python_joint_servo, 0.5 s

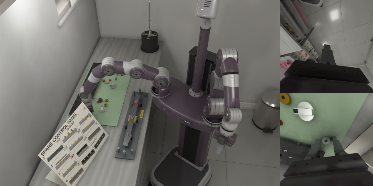R joints 52 64 5 77 0 34 -21, 357 -566 851, -1 1 -100, 51 86 0, 42. L joints 38 -12 9 131 12 42 -47, 289 330 1143, 22 0 -98, 0 100 0, 0. Torso joints 764. Base. Camera 1127 557 2309, -55 -47 -69, -63 78 -3
right.servo_j([0.903, 1.112, 0.095, 1.348, -0.007, 0.600, -0.363])
right.gripper.move(0.042)
left.servo_j([0.672, -0.205, 0.165, 2.283, 0.204, 0.740, -0.812])
left.gripper.move(0.000)
torso.move(0.764)
base.move(0.000, 0.000, 0.000)

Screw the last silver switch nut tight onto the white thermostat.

right.servo_j([0.902, 1.127, 0.102, 1.341, -0.003, 0.578, -0.373])
